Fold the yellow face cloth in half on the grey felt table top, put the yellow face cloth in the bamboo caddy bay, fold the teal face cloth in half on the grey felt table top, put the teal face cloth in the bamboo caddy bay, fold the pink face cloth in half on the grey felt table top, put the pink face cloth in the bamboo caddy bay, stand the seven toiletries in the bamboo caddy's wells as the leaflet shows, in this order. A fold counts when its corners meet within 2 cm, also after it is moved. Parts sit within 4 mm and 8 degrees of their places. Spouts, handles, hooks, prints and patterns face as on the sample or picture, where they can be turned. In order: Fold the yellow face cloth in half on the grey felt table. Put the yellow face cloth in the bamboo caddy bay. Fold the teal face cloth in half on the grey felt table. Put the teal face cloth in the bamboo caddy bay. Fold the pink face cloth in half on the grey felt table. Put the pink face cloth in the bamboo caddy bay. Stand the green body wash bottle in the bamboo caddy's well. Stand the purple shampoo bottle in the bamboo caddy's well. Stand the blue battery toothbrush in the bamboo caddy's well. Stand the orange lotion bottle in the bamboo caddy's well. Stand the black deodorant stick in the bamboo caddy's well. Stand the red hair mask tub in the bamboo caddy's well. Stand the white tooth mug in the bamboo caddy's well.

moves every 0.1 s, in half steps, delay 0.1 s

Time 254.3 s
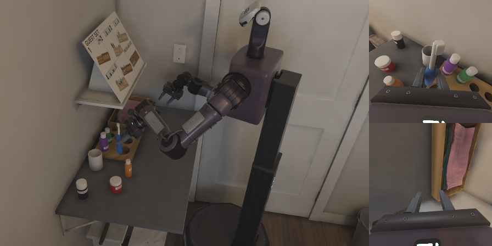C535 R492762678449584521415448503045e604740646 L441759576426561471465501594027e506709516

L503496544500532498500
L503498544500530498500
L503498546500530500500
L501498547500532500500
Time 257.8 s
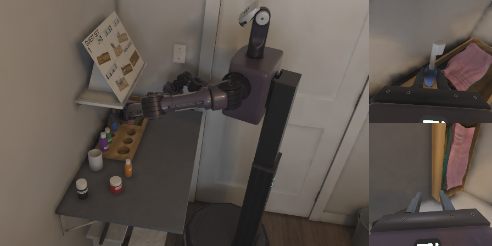C535 R492762678449584521415448503045e604740646 L426764629447561558574500567027e488678530

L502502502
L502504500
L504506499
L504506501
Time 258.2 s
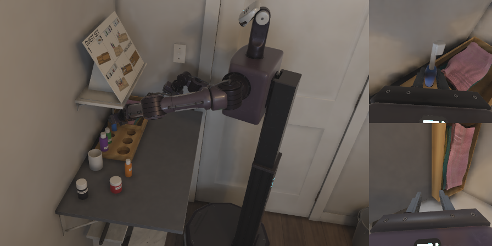C535 R492762678449584521415448503045e604740646 L426766629447561558574500567027e488679531

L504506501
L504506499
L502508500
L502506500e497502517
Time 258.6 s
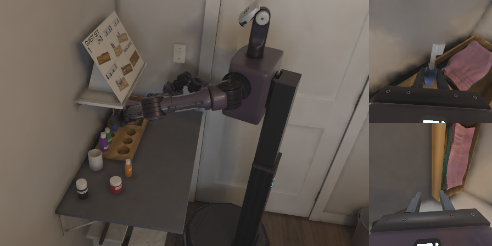C535 R492762678449584521415448503045e604740646 L426767629447561558574500567027e488680532

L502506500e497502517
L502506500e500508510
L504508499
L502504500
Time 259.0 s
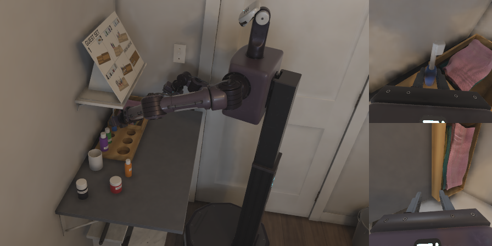C535 R492762678449584521415448503045e604740646 L426770629447561558574500567027e488680533

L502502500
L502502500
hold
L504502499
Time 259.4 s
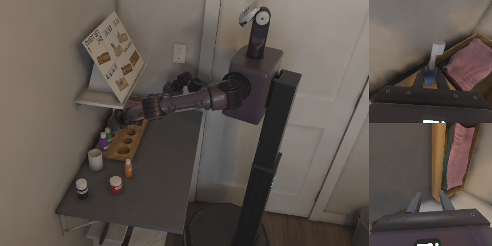C535 R492762678449584521415448503045e604740646 L426770629447561559574500567027e488681533

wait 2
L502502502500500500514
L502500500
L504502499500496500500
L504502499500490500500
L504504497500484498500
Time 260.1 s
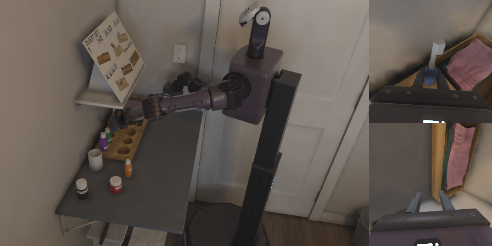C535 R492762678449584521415448503045e604740646 L426771629445561557572500569029e489681534

L502500498500478498500
L502496498498474500500
L502496498500470500500
L504498497500470500500
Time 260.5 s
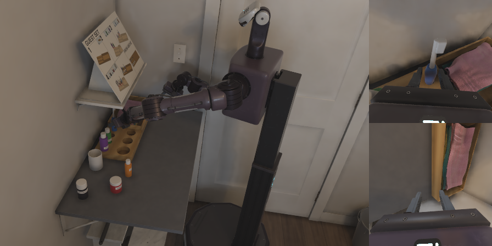C535 R492762678449584521415448503045e604740646 L426771629436562547559500580041e489683536

L502498498500470500500
L500496498500468500500
L502498498500468500500
L501498496498470502500
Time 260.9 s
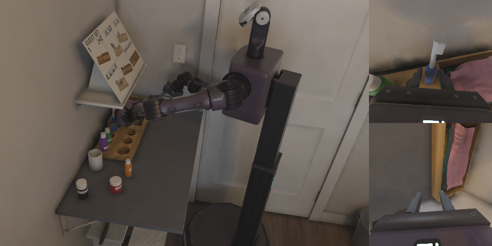C535 R492762678449584521415448503045e604740646 L426771628428562530538500592041e490687541

L501498496498470502500
L502498498500470500500
L502498498500468500500
L501498496500468500500
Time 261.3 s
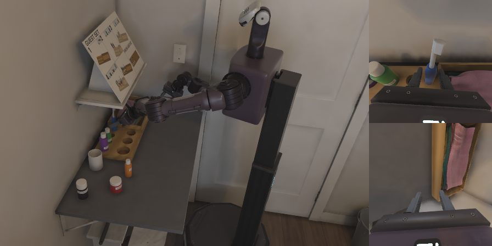C535 R492762678449584521415448503045e604740646 L425771628422561513516500599041e492693548

L503498495500470500500
L503498495500470500500
L504498497500468500500
L501498496500468500500
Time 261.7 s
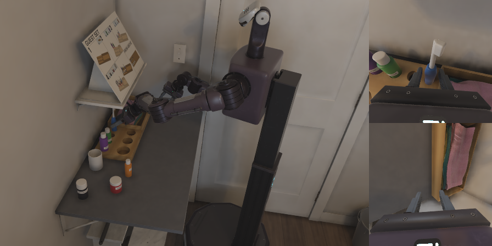C535 R492762679449584521415448503045e604740646 L426771627422562494492500600041e496698557

L503498495500470502500
L504498497500474502500
L505498497500480500500
L503496495500486500500
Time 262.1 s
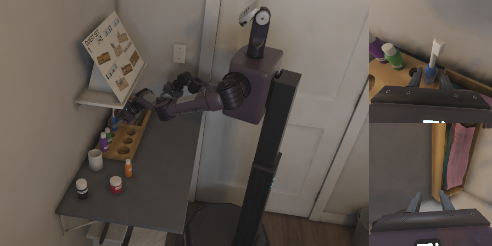C535 R492762679449584521415448503045e604740646 L426771627424561477471500596041e501701566

L501496496500490500500
L502498498500494500500
hold
hold
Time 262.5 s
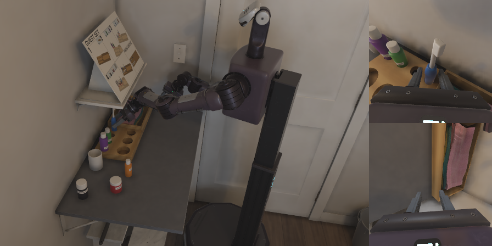C535 R492762679449584521415447503045e604740646 L426771626426562472465500594041e502701569

hold
hold
L503496495
hold
hold
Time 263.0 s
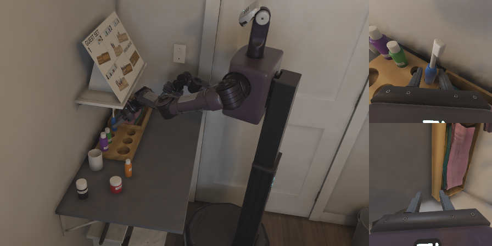C535 R492762679449584521415447503045e604740646 L426771626426561472465500594041e502701569

L502498498
hold
hold
L504496497500500500496
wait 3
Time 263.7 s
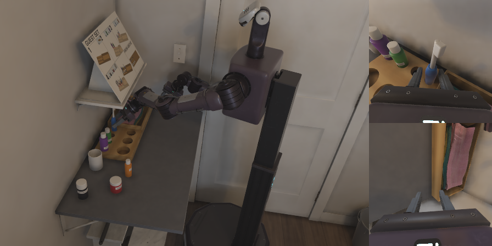C535 R492762679449584521415447503045e604740646 L426771626426562472465500594041e502701568

L502498498500500500496
hold
L502498500500500500496
hold
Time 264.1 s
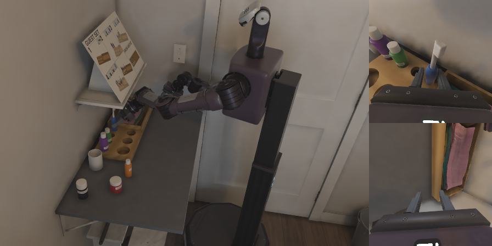C535 R492762679449584521415447503045e604740646 L426771626426562472465500594029e502701569

L504498497500500500496
hold
L504498497500500502496
hold
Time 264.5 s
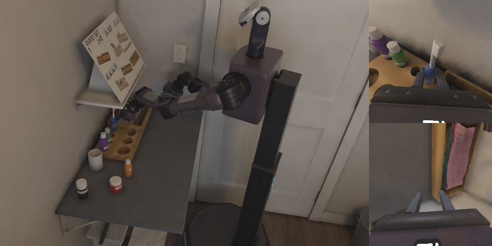C535 R492762679449584521415447503045e604740646 L426771626426562472465500594027e502701569

L502498498500502500500
L502496498500506500500
L502496500500512500500
L500496500500518500500
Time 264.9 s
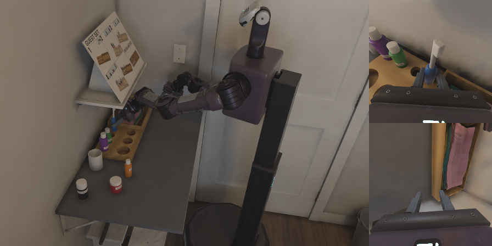C535 R492762679449584521415448503045e604740646 L426771626425561475468500595027e501701566

L500496500500522500500
L502496500500524500500
L502496500500526500500
L502496502500528500500
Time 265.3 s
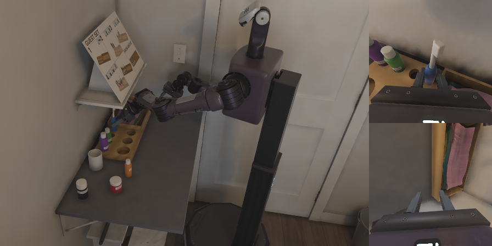C535 R492762679449584521415447503045e604740646 L426771626422561488485500599027e496698557

L502496502500528500500
L502498502500528500500
L500498502500528500500
L502498502500528500500
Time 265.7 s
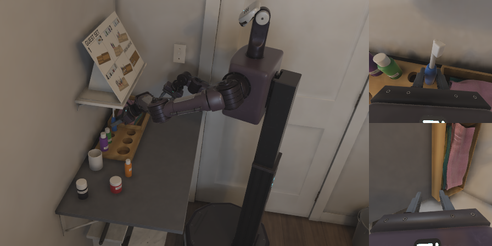C535 R492762678449584521415448503045e604740646 L425771627421561505507501600027e493693549

L502498502500528500500
L502498502500528500500
L504496501500528500500
L504496501502528500500
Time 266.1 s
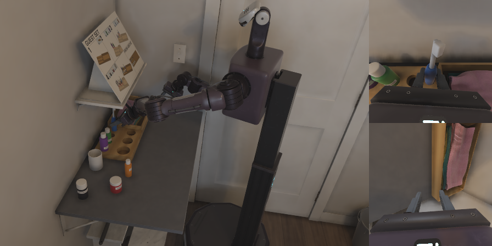C535 R492762678449584521415448503045e604740646 L426771628424561521528501596027e490688542

L502498502500528500500
L502498502500528500500
L503498504500528500500
L505498503500528500500e496482491
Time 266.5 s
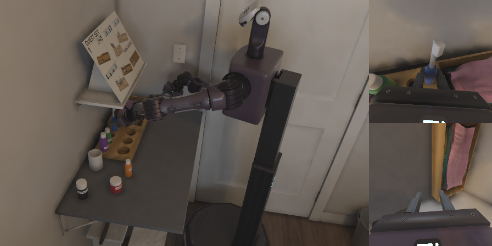C535 R492762678449584521415448503045e604740646 L426771628431562537548500588027e489684537

L504498501500528500500
L504498501500528500500
L504500501500524500500
L504500501500520500500
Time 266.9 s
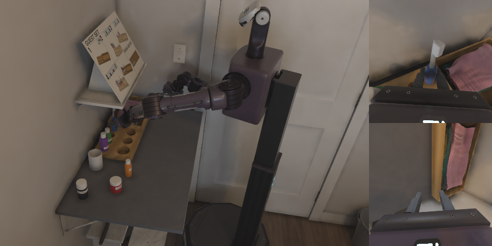C535 R492762678449584521415448503045e604740646 L426771629440562551565500576027e488681535

L502498502500516500500
L502498502500512502500
L504498499500508502500
hold
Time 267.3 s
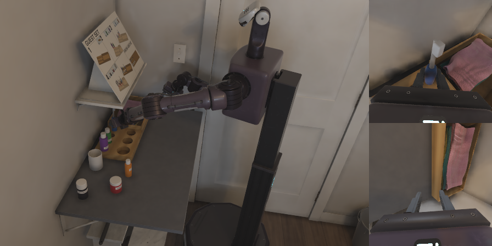C535 R492762678449584521415448503045e604740646 L426771629446561558573501568027e488680534

hold
hold
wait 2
L503498504
hold
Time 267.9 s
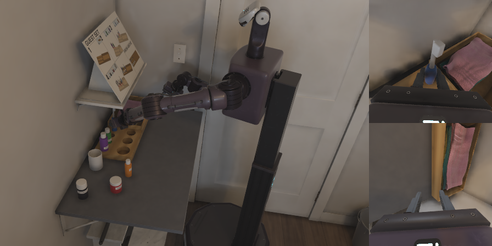C535 R492762678449584521415448503045e604740646 L426771629446561558574501567027e488680534

hold
hold
L502498500500500500514
hold
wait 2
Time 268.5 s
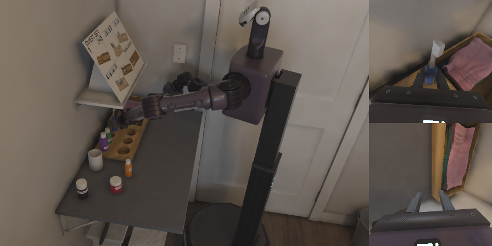C535 R492762678449584521415448503045e604740646 L426771629446561558574501567032e488680534

hold
hold
L505494497
L509490494
L512486489
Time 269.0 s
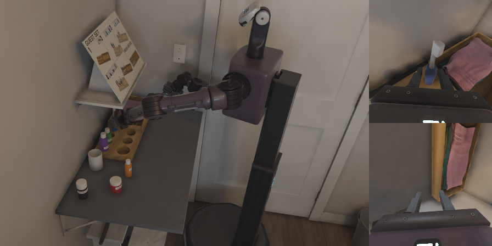C535 R492762678449584521415448503045e604740646 L427771629446561558574501567041e488680533

L517480484
L520474479
L524470477
L524472477
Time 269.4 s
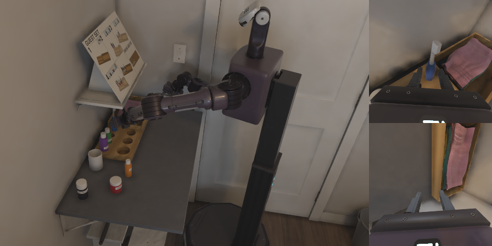C535 R492762678449584521415448503045e604740646 L430766625446561558574501567041e489676526

L520478479
L516482487
L512486491
L507490494
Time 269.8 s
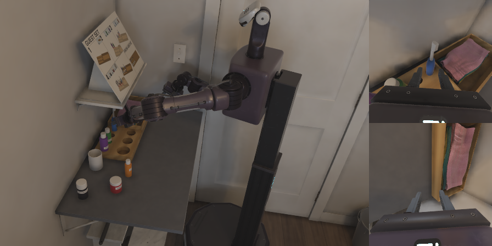C535 R492762678449584521415448503045e604740646 L434762621446561558574501567041e490673521

hold
hold
hold
L513494493500496500500
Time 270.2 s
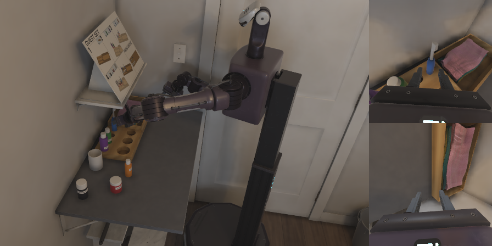C535 R492762678449584521415448503045e604740646 L434761620446561558574501567041e490673520

L521488483500492500500
L531480473500490500500e506488478
L539478463500486500500e508484472
L546478456500480500500
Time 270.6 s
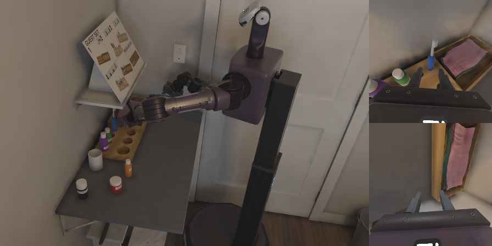C535 R492762678449584521415448503045e604740646 L440758615442561554568500573041e491670514

L549482449500478498503
L546488446500476500500
L543494442500474500505
L543500440500472500500
